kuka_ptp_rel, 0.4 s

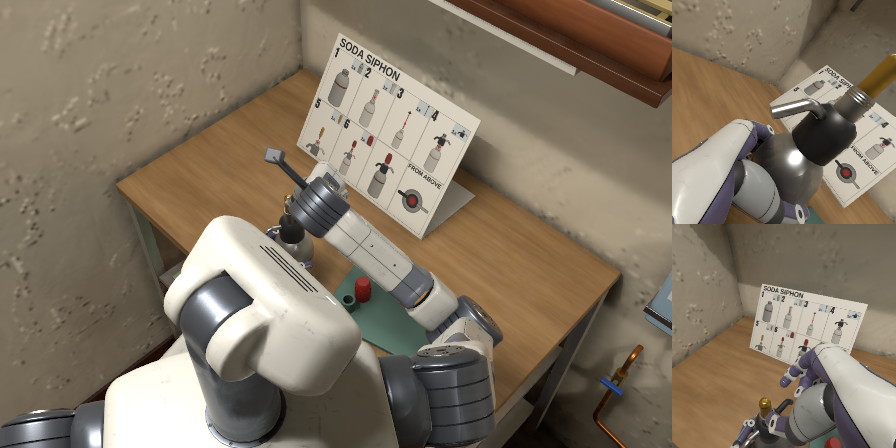R joints 38 22 -36 120 5 -101 95, 584 -115 299, 43 41 -81, 71 -70 2, 20, tips 15 22 125, 15 72 126, 7 43 73, -10 40 64, -22 40 56. L joints 22 7 -45 75 -3 -9 104, 606 -106 105, 25 -93 -26, -97 -26 -1, 70, tips 15 -5 125, 21 -90 125, 4 -90 125, -13 -92 121, -27 -91 108. Torso joints 808. Base. Camera -269 -41 1240, 63 -10 -77, -17 -99 -1

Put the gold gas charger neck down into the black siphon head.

R: GRIP(26.2)
R: SET_thumb({thumb_x -0.3, thumb_y -4.5, thumb_z 1.5})
R: SET_index({index_x 0.1, index_y 7.3, index_z 1.0})
R: SET_middle({middle_x -1.0, middle_y -0.1, middle_z 7.5})
R: SET_ring({ring_x 0.1, ring_y 0.3, ring_z 1.3})
R: SET_little({little_x 0.5, little_y -1.1, little_z 2.2})
L: GRIP(55.7)
L: SET_thumb({thumb_x -0.9, thumb_y 1.2, thumb_z 0.5})
